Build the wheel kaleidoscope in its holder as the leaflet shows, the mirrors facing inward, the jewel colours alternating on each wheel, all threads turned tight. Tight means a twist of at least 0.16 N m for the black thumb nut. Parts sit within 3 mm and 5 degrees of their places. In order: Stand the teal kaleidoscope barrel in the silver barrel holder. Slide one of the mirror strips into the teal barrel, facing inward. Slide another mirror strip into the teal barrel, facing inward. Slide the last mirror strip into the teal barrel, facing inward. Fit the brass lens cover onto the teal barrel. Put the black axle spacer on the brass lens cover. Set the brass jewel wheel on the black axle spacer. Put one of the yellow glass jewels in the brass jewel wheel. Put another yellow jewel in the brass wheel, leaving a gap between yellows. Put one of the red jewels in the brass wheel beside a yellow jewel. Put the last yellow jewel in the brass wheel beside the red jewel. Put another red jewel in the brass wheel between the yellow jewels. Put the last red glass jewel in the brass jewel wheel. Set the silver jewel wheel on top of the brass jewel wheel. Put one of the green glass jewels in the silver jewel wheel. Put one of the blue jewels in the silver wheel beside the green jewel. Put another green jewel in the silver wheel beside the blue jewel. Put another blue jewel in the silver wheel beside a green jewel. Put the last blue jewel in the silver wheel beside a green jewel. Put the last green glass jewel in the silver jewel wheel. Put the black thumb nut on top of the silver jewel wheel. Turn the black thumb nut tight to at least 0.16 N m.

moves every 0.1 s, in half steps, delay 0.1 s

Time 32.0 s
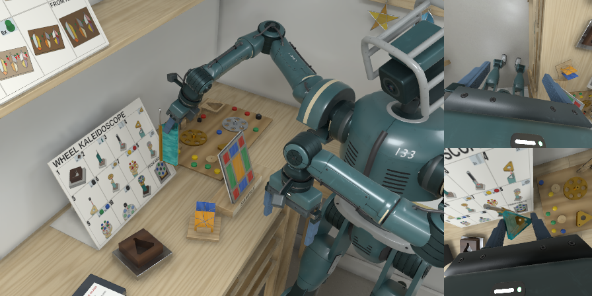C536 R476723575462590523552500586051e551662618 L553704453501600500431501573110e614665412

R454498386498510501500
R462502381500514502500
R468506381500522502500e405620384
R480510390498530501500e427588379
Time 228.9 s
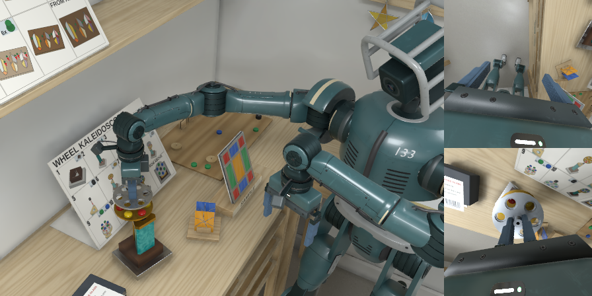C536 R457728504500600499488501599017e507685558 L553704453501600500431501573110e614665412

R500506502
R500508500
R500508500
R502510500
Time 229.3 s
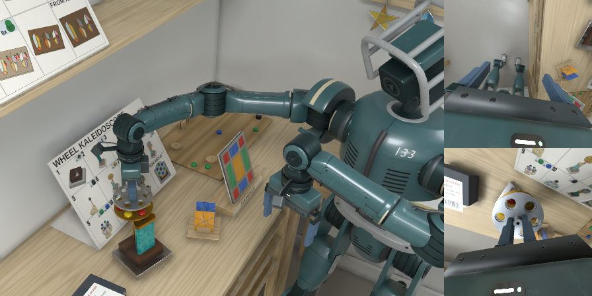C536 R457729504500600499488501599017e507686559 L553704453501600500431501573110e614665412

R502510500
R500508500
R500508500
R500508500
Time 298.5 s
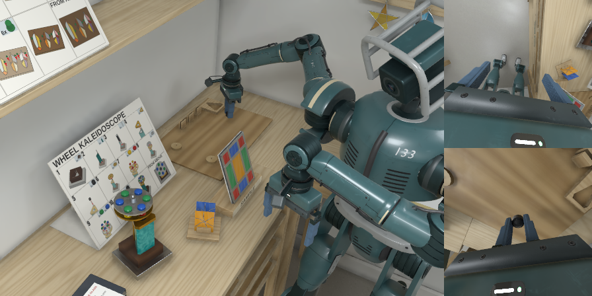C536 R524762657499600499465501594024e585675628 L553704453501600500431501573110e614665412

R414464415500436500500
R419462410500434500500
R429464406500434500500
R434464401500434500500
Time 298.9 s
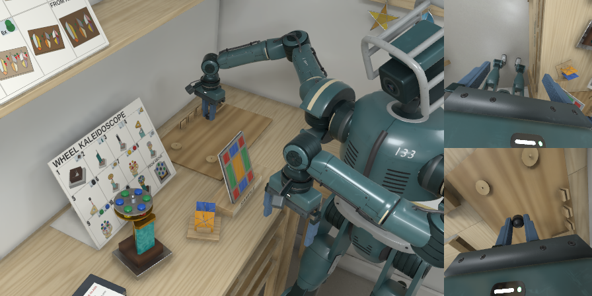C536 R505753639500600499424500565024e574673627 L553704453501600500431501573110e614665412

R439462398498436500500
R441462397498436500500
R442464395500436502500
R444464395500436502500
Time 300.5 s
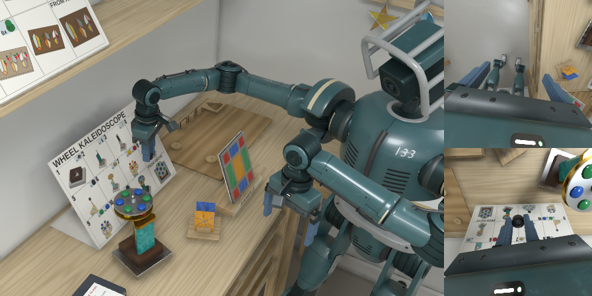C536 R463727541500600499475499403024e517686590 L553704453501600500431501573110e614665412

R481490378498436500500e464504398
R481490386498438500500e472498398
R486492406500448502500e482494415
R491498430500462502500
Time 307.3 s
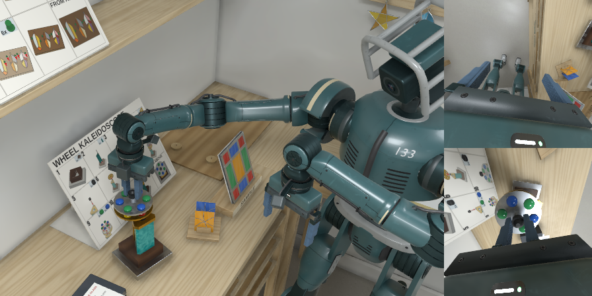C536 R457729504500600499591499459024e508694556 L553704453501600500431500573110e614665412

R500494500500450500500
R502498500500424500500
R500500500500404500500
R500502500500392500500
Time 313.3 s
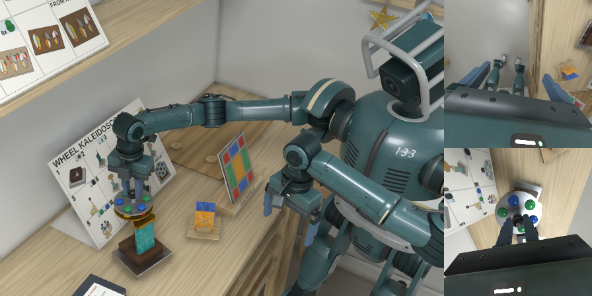C536 R457729504500600499593499463023e508694556 L553704453501600500431500573110e614665412

R500500500500502500500
hold
R500500500500498500510
R500500500500490500508
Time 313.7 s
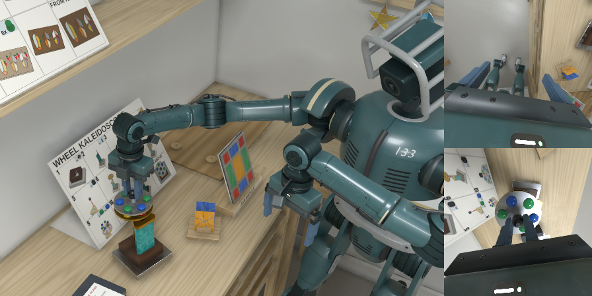C536 R457729504500600499590499457023e508694556 L553704453501600500431500573110e614665412

R500500500500478500500
R500500500500450500500
R500500500500424500500
R500500500500406500500
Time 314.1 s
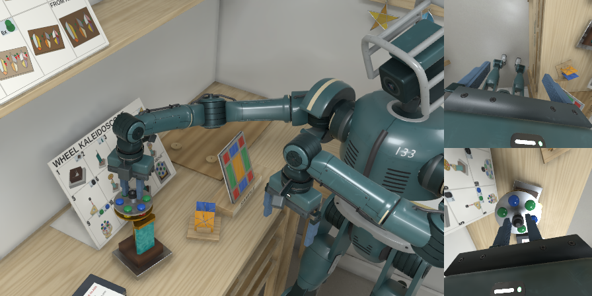C536 R457729504500600499597499477031e508694556 L553704453501600500431500573110e614665412

R500500500500394500500
R500500500500388500500
R500500500500388500500e499488506
R500500500500388500500
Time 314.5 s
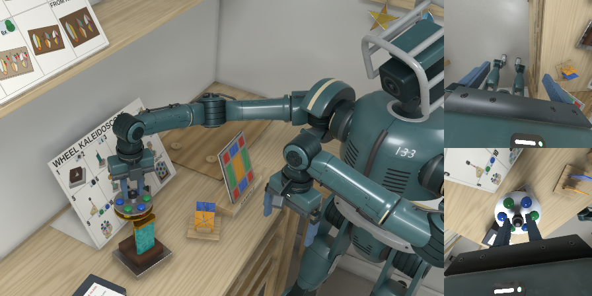C536 R457729504500600499586500551031e508693556 L553704453501600500431500573110e614665412

R500500500500388500500
R500500500500390500500
R500500500500390500500
R500500500500388500500
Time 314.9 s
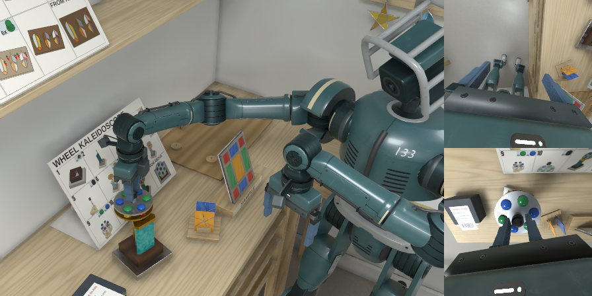C536 R457729504500600499519501598031e508692557 L553704453501600500431500573110e614665412

R500500500500390500500
R500500500500390500500
R500500500500388500500e499490504
R500500500500388500500
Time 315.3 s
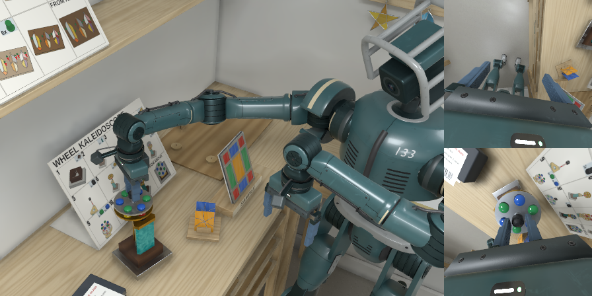C536 R457729504500600499439501579031e508691557 L553704453501600500431500573110e614665412

R500500502500388500500
R500500500502388500500
R500500500502390500500
R500500500500388500500
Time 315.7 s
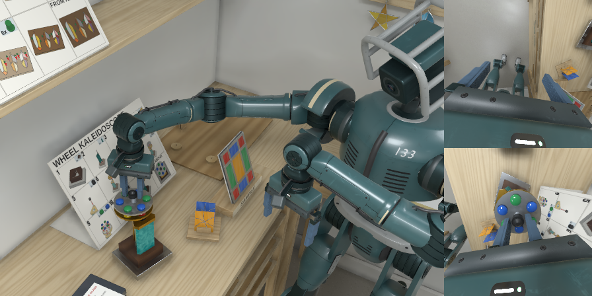C536 R457729505500600499400500507031e507690558 L553704453501600500431500573110e614665412

R500500500500388500500e499490504
R500500500500390500500
R500498500500390500500
R500500500500390500500
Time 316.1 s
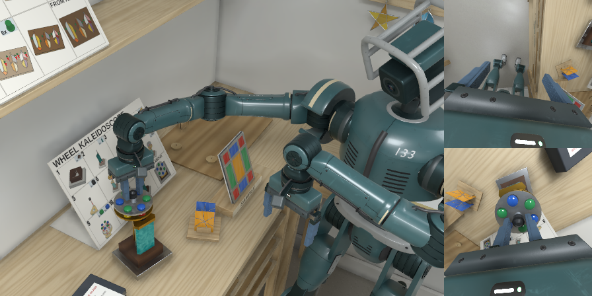C536 R457729504500600499429499430031e507689558 L553704453501600500431501573110e614665412

R500500500500388500500
R500500500500388500500
R500500500500392500500
R500500500500408500500
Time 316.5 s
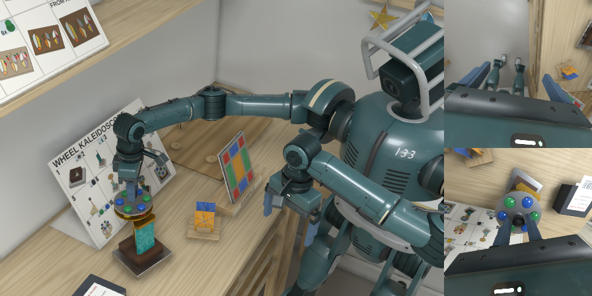C536 R457729505500600499506499400031e507689558 L553704453501600500431500573110e614665412

R500500500500430500489e500492502
R500500500500470500500
R500500500500510500500
R500500500500548500500
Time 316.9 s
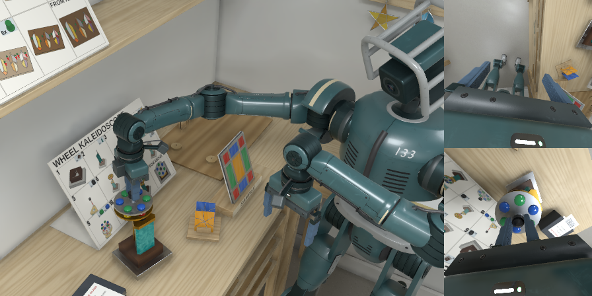C536 R457729504500600499553499415024e507688558 L553704453501600500431500573110e614665412

R500500500500578500500
R500500500500596500494
R500500500500606500500
R500500500500612500500e500498500
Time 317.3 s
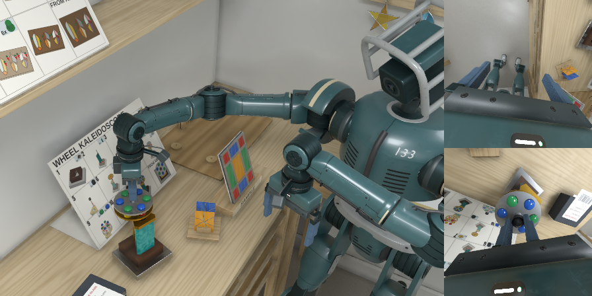C536 R457729504500600499504499400024e507689558 L553704453501600500431500573110e614665412

R500500500500612500500
R500502502500610500500
R500502502500610500500
R500502500500612500500
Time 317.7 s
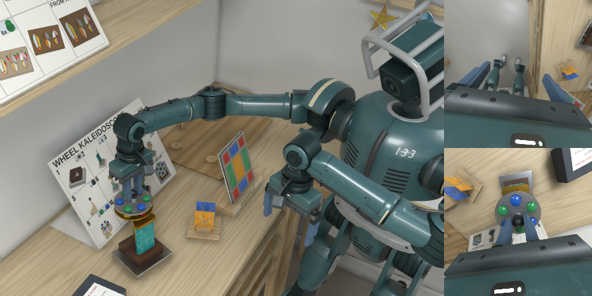C536 R457729504500600499428499431024e507689558 L553704453501600500431500573110e614665412

R500500500500612500500
R500502500500610500500e500500500
R500502500500610500500
R500502500500612500500
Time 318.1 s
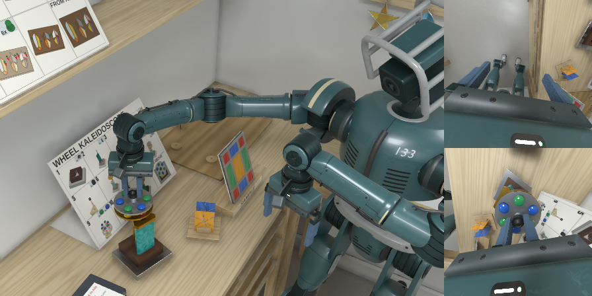C536 R457729504500600499400500508024e508690558 L553704453501600500431500573110e614665412

R500502500500612500500
R500502500500612500500
R500500500500612500500e500500500
R502500500500612500500
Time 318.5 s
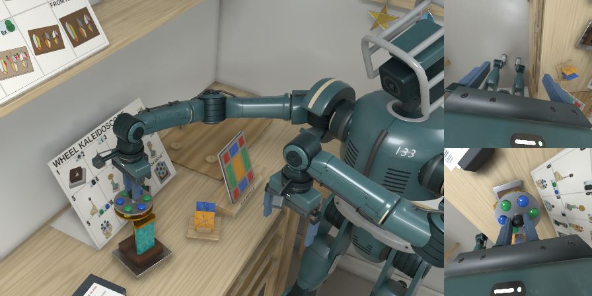C536 R457729504500600499440501580024e508691557 L553704453501600500431500573110e614665412

R502500500500610500500
R500500500500610500500
R500502500500612500500
R500502502500612500500e500502500
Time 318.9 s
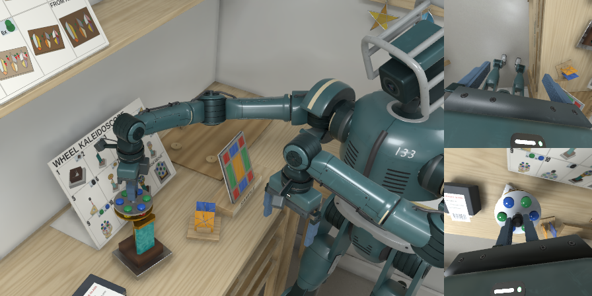C536 R457729504500600499520501598023e508692557 L553704453501600500431500573110e614665412

R500500500500612500500
R500502500500612500500
R500502500500610500500
R500502502500612500500e500504500
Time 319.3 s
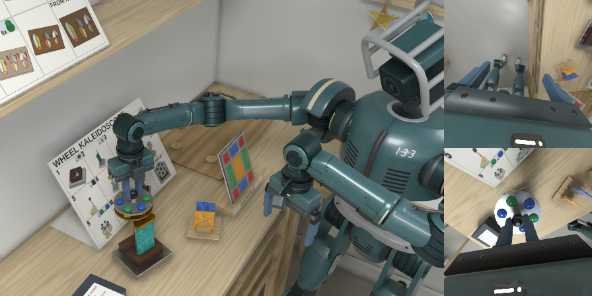C536 R457729504500600499587500550023e508693556 L553704453501600500431500573110e614665412

R500502502500608500500
R500502500500592500500
R500502500502572500500
R500502500502540500500
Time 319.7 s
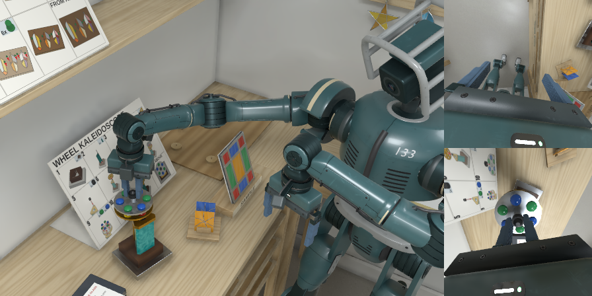C536 R457729504500600498597499474023e508695556 L553704453501600500431500573110e614665412

R500500500500514500500
hold
hold
R500500500500490500510
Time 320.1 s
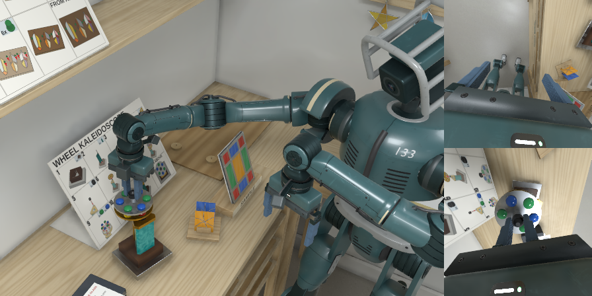C536 R457729504500600499590499457023e508695556 L553704453501600500431500573110e614665412

R500500500500476500508
R500500500500450500500
R500500500500422500500e500492506
R500500500500404500500
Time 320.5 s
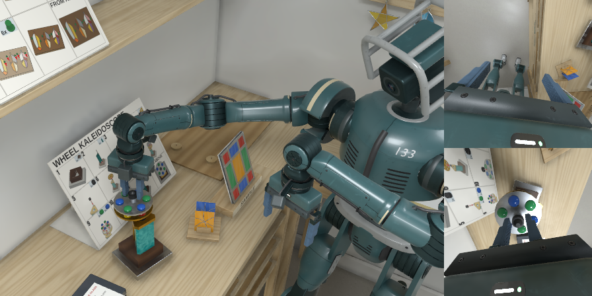C536 R457729504500600499597500476031e508695556 L553704453501600500431500573110e614665412

R500500500500394500500
R500500500500390500500
R500500500500388500500
R500500500500388500500e499490504
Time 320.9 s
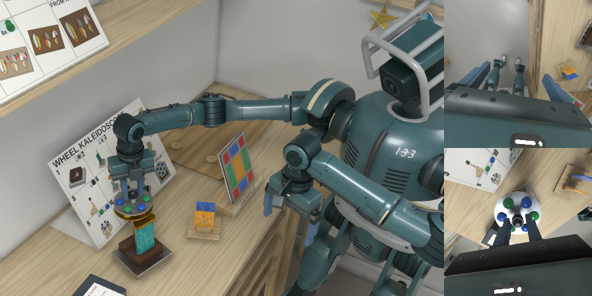C536 R457729504500600499586501551031e508693556 L553704453501600500431500573110e614665412

R500500500500388500500
R500500500500388500500
R500500500500390500500
R500500500500390500500
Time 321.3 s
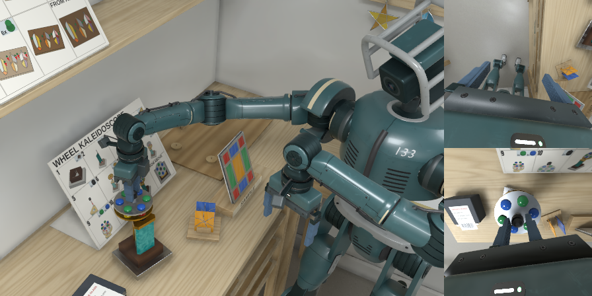C536 R457729504500600499518501598031e508692557 L553704453501600500431500573110e614665412

R500500500500390500500
R500500500502388500500e500492502
R500500502502388500500
R500498500500388500500
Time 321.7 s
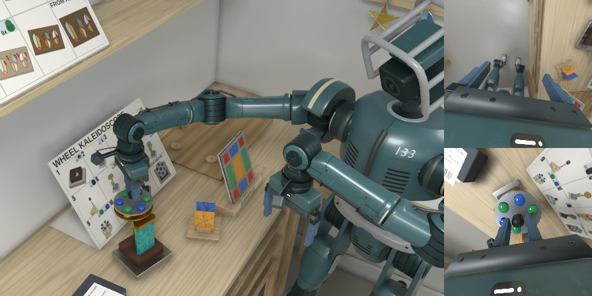C536 R457729504500600499439501579031e508691557 L553704453501600500431501573110e614665412

R500500500500388500500
R500500500500388500500
R500500500500388500500e499490504
R500500500500390500500
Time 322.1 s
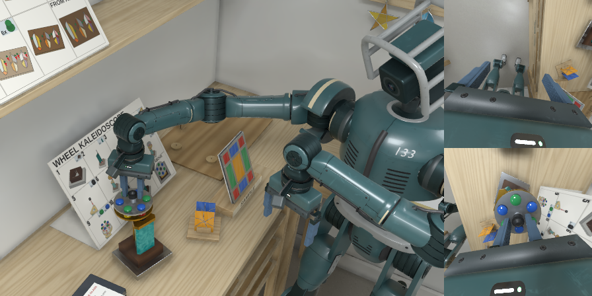C536 R457729504500600499400500506031e508690558 L553704453501600500431500573110e614665412

R500500500500390500500
R500500500500388500500
R500500500500388500500
R500500500500388500500
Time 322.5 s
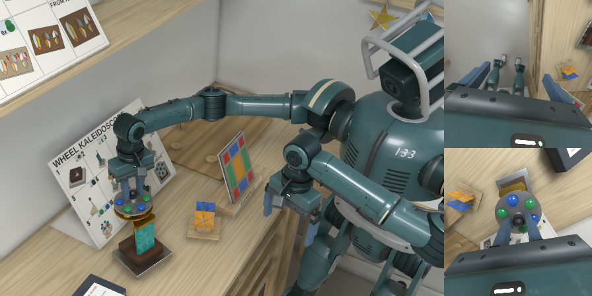C536 R457729505500600498429499430031e507689558 L553704453501600500431500573110e614665412

R500500500502390500500
R500500500502388500500e500494500
R500500498500392500500
R498500500498408500500
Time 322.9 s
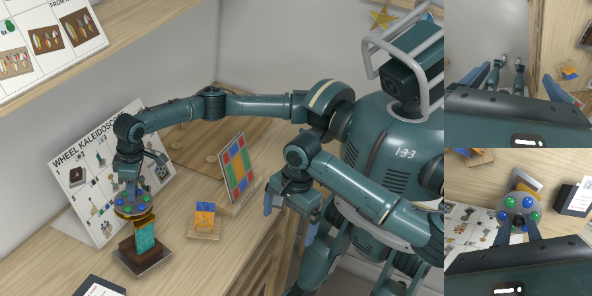C536 R457729504500600499506499400031e507689558 L553704453501600500431500573110e614665412

R500500500500430500489
R500500500500470500500
R500500500500510500500
R500500500500548500500
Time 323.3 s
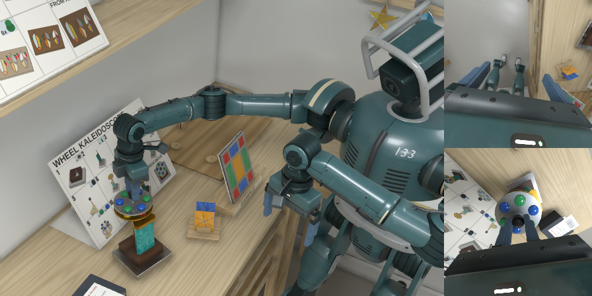C536 R457729504500600499553499415024e507688558 L553704453501600500431501573110e614665412

R500500500500578500500e501498502
R500500500500596500494
R500500502500606500500
R500500502500610500500
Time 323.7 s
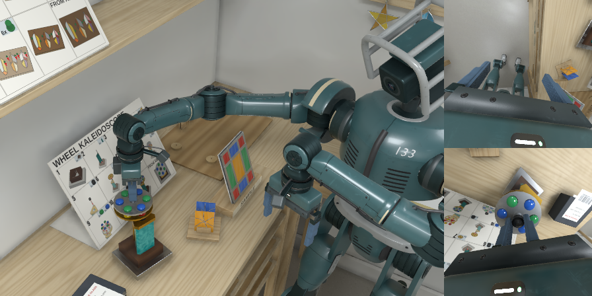C536 R457729504500600499504499400024e507688558 L553704453501600500431500573110e614665412

R500500500500612500500e500502500
R500500500500612500500
R500500500500612500500
R500500500500612500500
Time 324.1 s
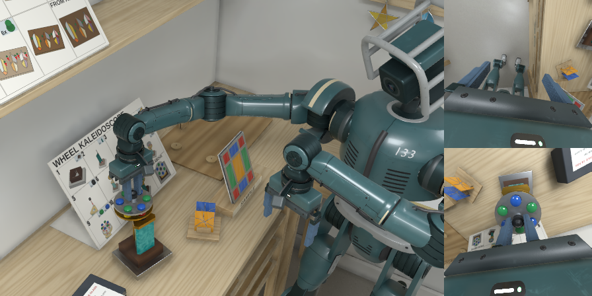C536 R457729504500600498428499431024e507689558 L553704453501600500431500573110e614665412

R500500500500612500500e500500500
R500500500500612500500
R500500502500610500500
R500500500500610500500
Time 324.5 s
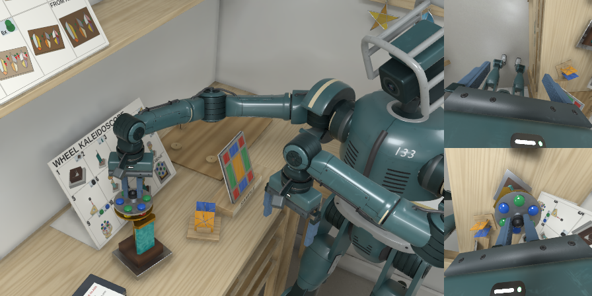C536 R457729504500600499400500509024e508690558 L553704453501600500431500573110e614665412

R500500500500612500500e499498498
R500500500500612500500
R500500500500612500500
R502500500500612500500
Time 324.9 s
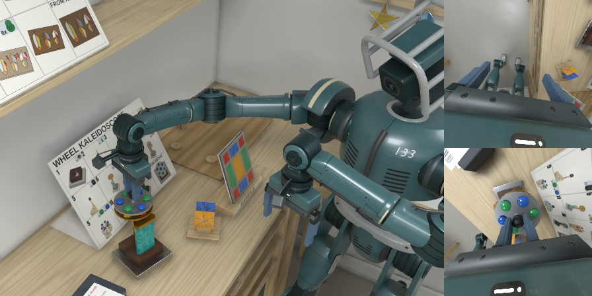C536 R457729504500600499440501580024e508691557 L553704453501600500431501573110e614665412

R502500500500612500500
R502500500500610500500
R502500500500612500500e500502500
R500500500500612500500
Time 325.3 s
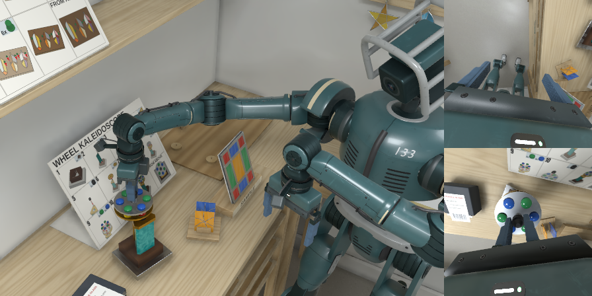C536 R457729505500600499520501598024e508692557 L553704453501600500431501573110e614665412

R500500500500612500500
R500500500500612500500
R500500500500612500500e502504500
R500500500500612500500
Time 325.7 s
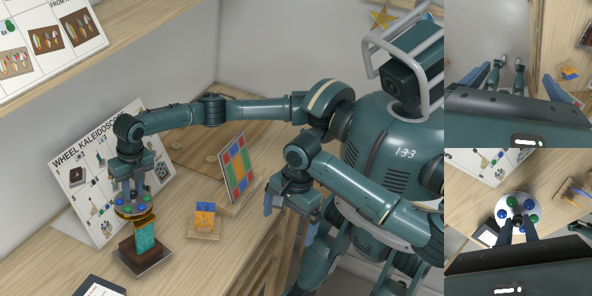C536 R457729504500600499587500550023e508694556 L553704453501600500431500573110e614665412

R500500500500608500500
R500500500500594500500
R500500500500572500500e501500502
R500500500500540500500
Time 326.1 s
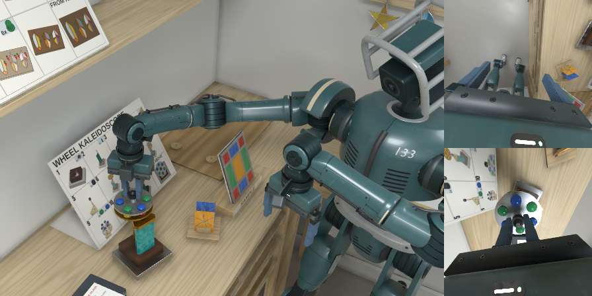C536 R457729504500600499597499474023e508695556 L553704453501600500431500573110e614665412

hold
R500500500500502500500
hold
hold
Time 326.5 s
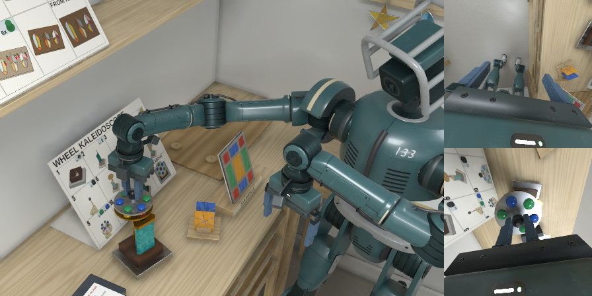C536 R457729504500600499590499457023e508694556 L553704453501600500431500573110e614665412

R500500500500490500510
R500500500500476500508
R500500500500450500500
R500500500500424500500
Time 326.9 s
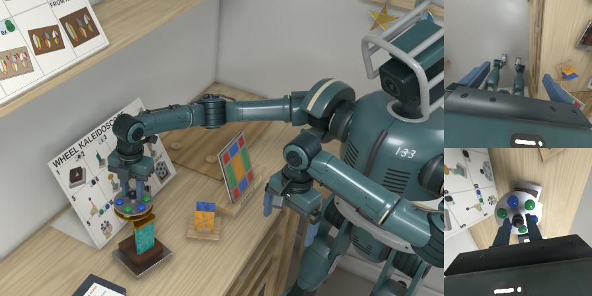C536 R457729504500600499595499469031e508694556 L553704453501600500431500573110e614665412

R500500500500406500500
R500500500500396500500
R500500500500394500500
R500500500500392500500e500492506
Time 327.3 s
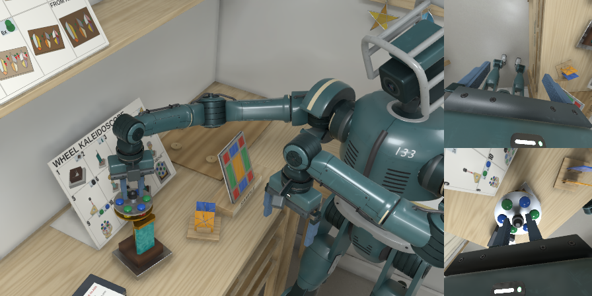C536 R457730504500600499592500540031e508694556 L553704453501600500431500573110e614665412

R500500500500390500500
R500498500500390500500
R500500500500390500500
R500500500500390500500
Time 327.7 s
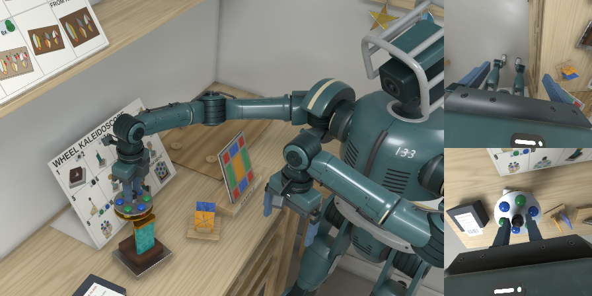C536 R457729504500600499532501595031e508692557 L553704453501600500431500573110e614665412

R500500500500392500500e499490504
R500500500500392500500
R500500500500392500500
R500500500500390500500
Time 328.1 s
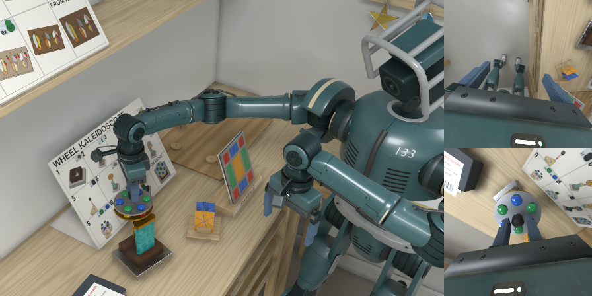C536 R457730504500600499452501588031e508691558 L553704453501600500431500573110e614665412

R500500500500390500500
R500500500502392500500
R500500500502392500500
R500500500500394500500e499490504
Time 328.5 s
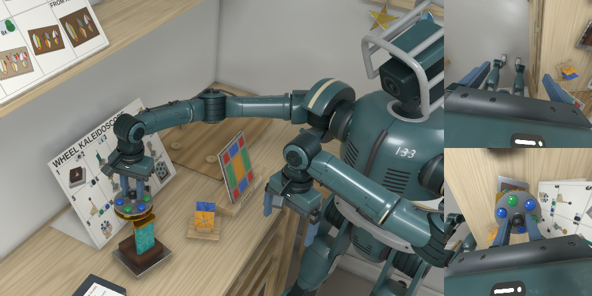C536 R457729504500600499403500524031e508691558 L553704453501600500431500573110e614665412

R500500500500408500500
R500500502500432500489
R500500500500470500500
R500500500500510500500
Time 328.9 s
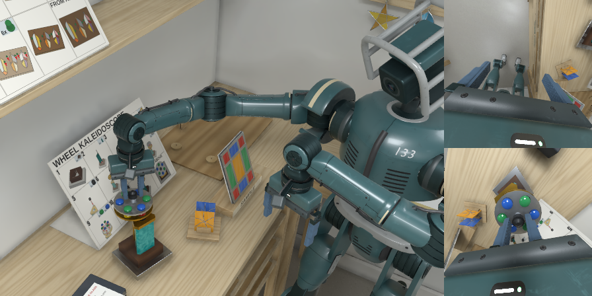C536 R457729505500600499406499465026e507689558 L553704453501600500431500573110e614665412

R500500500500550500494
R500500500500582500500
R500500500500600500500
R500500500500610500500
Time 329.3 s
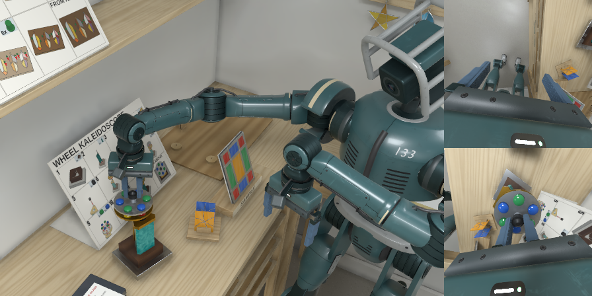C536 R457729504500600499400500508024e508690558 L553704453501600500431500573110e614665412

R500500500500616500500e500498500
R500500500500612500500
R500500500500596500500
R500500500500574500500
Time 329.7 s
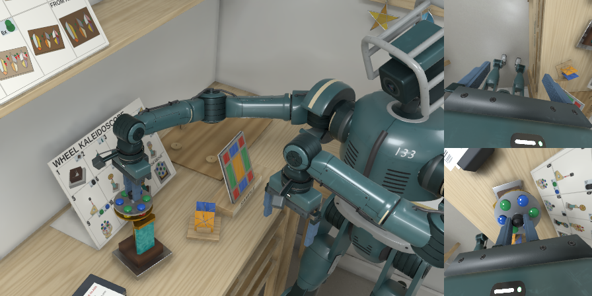C536 R457729504500600499439501580023e508690557 L553704453501600500431500573110e614665412

R500500500500542500500
R500500500500514500500
hold
hold
